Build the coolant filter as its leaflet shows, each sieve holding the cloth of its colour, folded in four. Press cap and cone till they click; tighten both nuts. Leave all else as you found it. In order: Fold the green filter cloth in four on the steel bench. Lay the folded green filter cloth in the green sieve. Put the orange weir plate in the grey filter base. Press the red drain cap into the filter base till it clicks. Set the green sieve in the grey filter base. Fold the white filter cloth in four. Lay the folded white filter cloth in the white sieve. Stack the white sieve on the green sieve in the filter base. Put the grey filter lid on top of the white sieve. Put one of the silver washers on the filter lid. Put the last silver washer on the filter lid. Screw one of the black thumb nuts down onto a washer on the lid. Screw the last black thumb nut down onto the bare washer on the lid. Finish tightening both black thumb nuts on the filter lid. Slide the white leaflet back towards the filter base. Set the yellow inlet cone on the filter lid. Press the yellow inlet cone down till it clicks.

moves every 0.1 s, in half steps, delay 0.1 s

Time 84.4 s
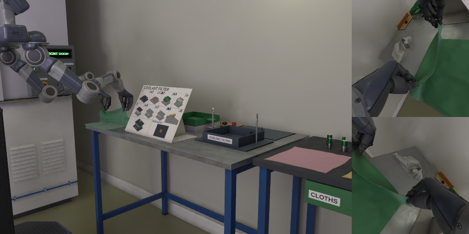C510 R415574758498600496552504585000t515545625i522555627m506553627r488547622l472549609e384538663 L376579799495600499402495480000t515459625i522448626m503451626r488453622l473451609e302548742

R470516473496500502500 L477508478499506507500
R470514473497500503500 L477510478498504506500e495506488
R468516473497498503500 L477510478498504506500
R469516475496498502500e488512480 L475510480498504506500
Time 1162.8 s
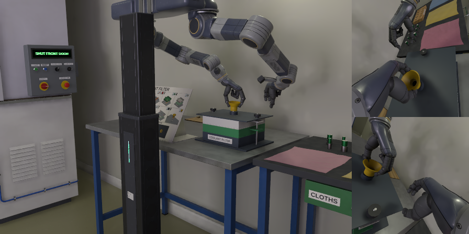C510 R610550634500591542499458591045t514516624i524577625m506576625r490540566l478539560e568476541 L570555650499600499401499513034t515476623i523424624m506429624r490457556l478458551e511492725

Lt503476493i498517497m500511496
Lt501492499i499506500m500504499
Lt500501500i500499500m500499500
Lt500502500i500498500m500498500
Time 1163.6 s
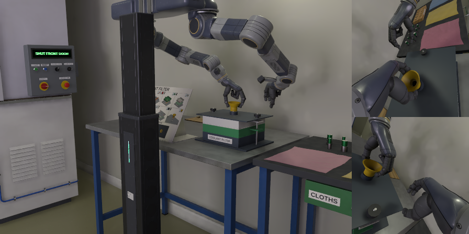C510 R610550634500591542499458591045t514516624i524577625m506576625r490540566l478539560e568476541 L570555650499600499401499513044t514481623i523419625m506425624r490457556l478458551e511492725

Lt501520501i500485501m500482501r500502507l501502506
Li500494499r500501504l500501503
Lm500496500r500500504l500500503
Lr500500502l500500502
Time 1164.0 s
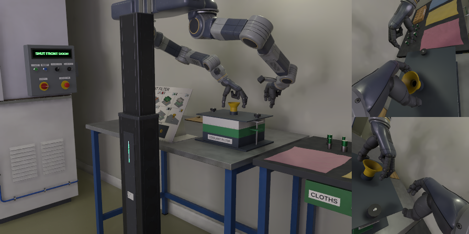C510 R610550634500591542499458591045t514516624i524577625m506576625r490540566l478539560e568476541 L570555650499600499401499513084t515503624i523403625m506404625r490459563l478460557e511492725

Lr500500502
Lr500500502
Lr500500502l501500501
Lr500501501
Lr500501501l501500501
L497496500
L496482499
L496468499
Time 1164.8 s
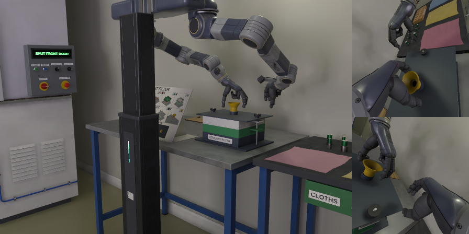C510 R610550634500591542499458591045t514516624i524577625m506576625r490540566l478539560e568476541 L570555650499600499401499513085t515503624i523403625m506404625r490460566l479460559e511492725

L497464500e508478503
L497466500e508478503
L497476500e504488501
Le502496501
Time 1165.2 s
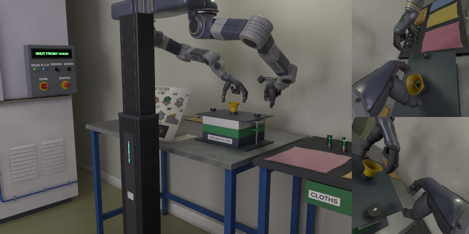C510 R610550634500591542499458591045t514516624i524577625m506576625r490540566l478539560e568476541 L570547650499600499401499513085t515503624i523403625m506404625r490460566l479460559e512488726

hold
hold
Lt500496500i500506501m500504500
Lt500495500i500507500m500505500
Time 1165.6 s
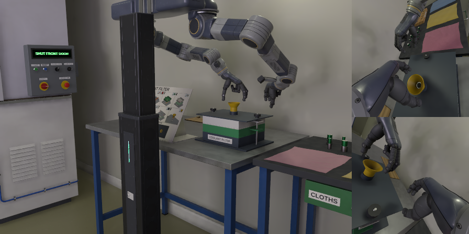C510 R610550634500591542499458591045t514516624i524577625m506576625r490540566l478539560e568476541 L570547650499600499401499513085t515503624i523403625m506404625r490460566l479460559e512488726

Lt500495500m500505500
Lt499495500i500504500m500505500
Lt499495500i500506500m500505500
Lt500495500i500506500m500505500
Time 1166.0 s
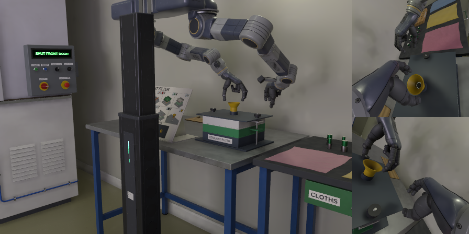C510 R610550634500591542499458591045t514516624i524577625m506576625r490540566l478539560e567476541 L570547650499600499401499513071t515497624i523411625m506410625r490460566l479460559e512488726

Lt500496500i500505500m500505500
Lt500496500i501505500m500505500
Lt500496500i501505500m500505500
Lt500496500i500505500m500505500
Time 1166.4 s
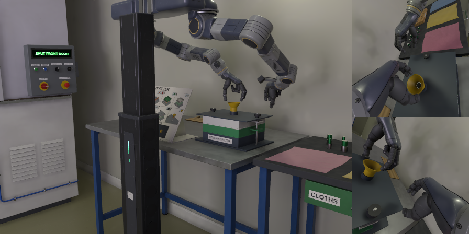C510 R610550634500591542499458591045t514516624i524577625m506576625r490540566l478539560e567476541 L570547650499600499401499513059t515491624i524418625m506416625r490460566l479460559e512488726

Lt500496500i500505500m500505500
Lt500496500i500505500m500505500
Lt500496500i500505500m500505500
Lt500496500i500505500m500505500
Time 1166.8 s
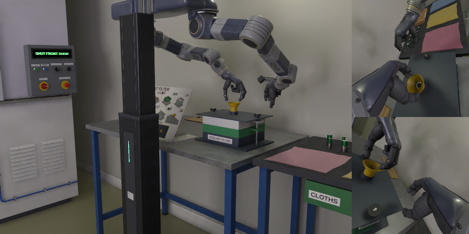C510 R610550634500591542499458591045t514516624i524577625m506576625r490540566l478539560e567476541 L570547650499600499401499513048t515487624i524424625m506422625r490460566l479460559e512488726

Lt500496500i500505500m500505500
Lt500496500i500504500m500505500
Lt500495500i500505500m500505500
Lt500495500i500504500m500505500
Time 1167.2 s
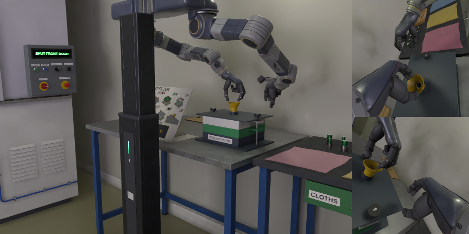C510 R610550634500591542499458591045t514516624i524577625m506576625r490540566l478539560e567476541 L570547650499600499401499513038t515482624i524430625m506429625r490460566l479460559e512488726

Lt500495500i500504500m500505500
Lt500495500i500505500m500505500
Lt500495500m500505500
Lt500495500i500505500m500505500
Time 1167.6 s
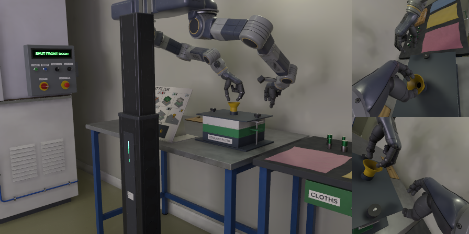C510 R610550634500591542499458591045t514516624i524577625m506576625r490540566l478539560e567476541 L570547650499600499401499513025t515476624i524436625m506435625r490460566l479460559e512488726

Lt500495500i500505500m500505500
Lt500495500i500505500m500505500
Lt500495500i500505500m500505500
Lt500495500i500505500m500505500
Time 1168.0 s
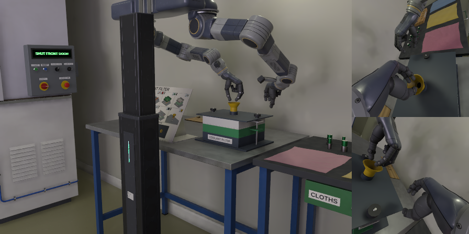C510 R610550634500591542499458591045t514516624i524577625m506576625r490540566l478539560e567476541 L570547650499600499401499513014t515471625i524441625m506441626r490460566l479460559e512488726

Lt500495500i500505500m500505500
Lt500495500i500505500m500505500
Lt500495500i500505500m500505500
Lt500495500
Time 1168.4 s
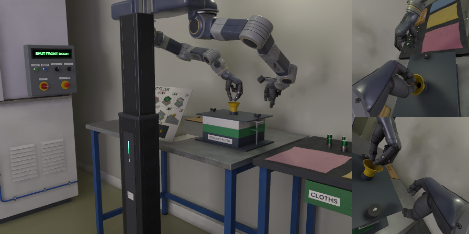C510 R610550634500591542499458591045t514516624i524577625m506576625r490540566l478539560e567476541 L570547650499600499401499513001t515464625i524448626m506448626r490460566l479460559e512488726

Lt500495500
Lt500494500
Lt500495499i499502499m500502499
Lt501489496i498505498m500505497r500500498l500500499
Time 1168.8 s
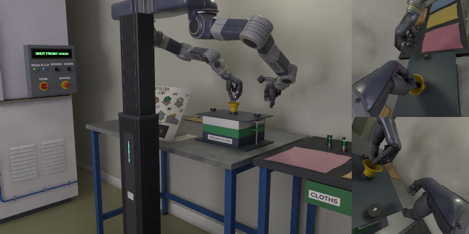C510 R610550634500591542499458591045t514516624i524577625m506576625r490540566l478539560e567476541 L570547650499600499401499513000t515460625i524449626m506449626r490460566l479460559e512488726

Lr500500497l500500497
Lt500496498i499502499m500502499l501500497
L496502499t500498499r500500497
L496508499r500500497l500500498
L496510499
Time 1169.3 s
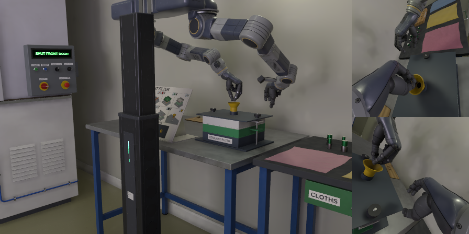C510 R610550634500591542499458591045t514516624i524577625m506576625r490540566l478539560e567476541 L570547650499600499401499513000t515459624i523450625m506450625r490460562l479460556e512488726

L496510499r500499498l500499499
hold
L497502500
hold
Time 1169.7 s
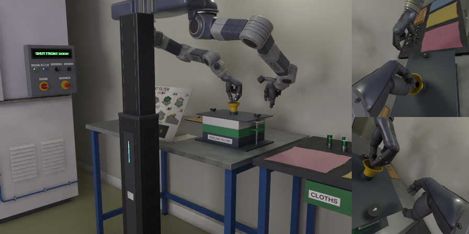C510 R610550634500591542499458591045t514516624i524577625m506576625r490540566l478539560e567476541 L569549650499600499401499513000t515459624i523450625m506450625r490459560l479460555e512489726

hold
L497502500
L496506499
L496508499
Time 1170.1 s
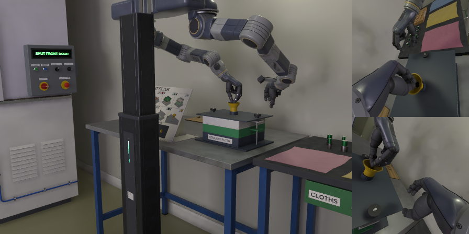C510 R610550634500591542499458591045t514516624i524577625m506576625r490540566l478539560e568476541 L570550650499600499401499513000t515459624i523450625m506450625r490459560l479459555e512490726

L497508500
hold
hold
hold
L497502500
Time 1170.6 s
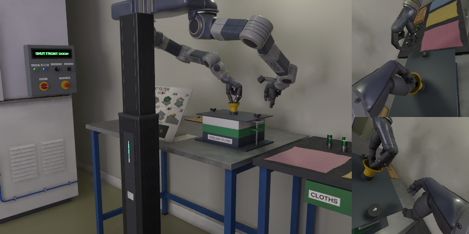C510 R610550634500591542499458591045t514516624i524577625m506576625r490540566l478539560e568476541 L569551650499600499401499513000t515459624i523450625m506450625r490459560l479459555e511491726

L497506500
L496508499
L496506499
hold
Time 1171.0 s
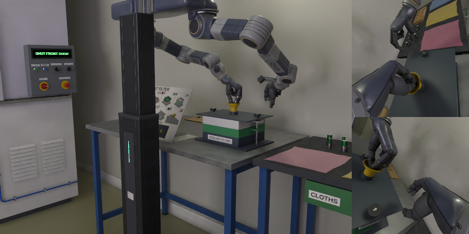C510 R610550634500591542499458591045t514516624i524577625m506576625r490540566l478539560e567476541 L569553650499600499401499513000t515459624i523450625m506450625r490459560l479459555e511492726

hold
hold
L497504500
L497508500
L496506502
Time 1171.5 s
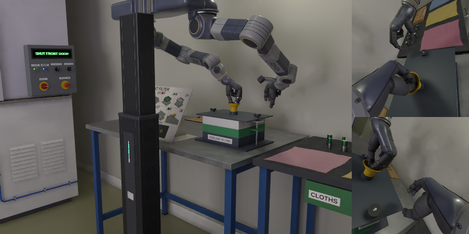C510 R610550634500591542499458591045t514516624i524577625m506576625r490540566l478539560e568476541 L569554650499600499401499513000t515459624i523450625m506451625r490459560l479459555e511492725

hold
L497502500t501487495i499506497m500505497
Lt503477490i497511495m499510494l500500499
Lt503473487i496513494m499511493r500499498l500500498
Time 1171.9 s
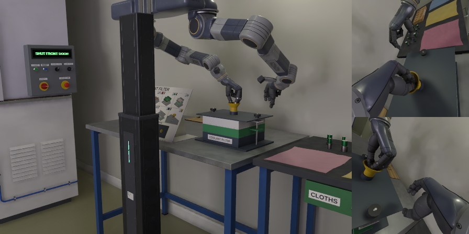C510 R609550634500591542499458591045t514516624i524577625m506576625r490540566l478539560e568476541 L569554650499600499401499513000t515458624i524451625m506452624r490459560l479459555e511492725

L497502500r500499497
L497504500l500499498e501498498
Li501515494r500499498l500499498e501498498
L498504503
